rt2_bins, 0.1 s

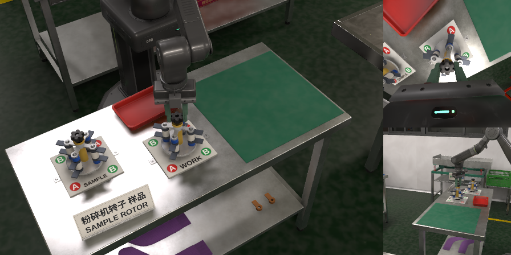R 627 -227 848, 0 0 -100, 51 86 0, 33. Base. Camera 1450 -664 1802, -59 35 -73, 54 84 -3

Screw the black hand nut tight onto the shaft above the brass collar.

0 128 128 128 128 128 83 255 128 128 128
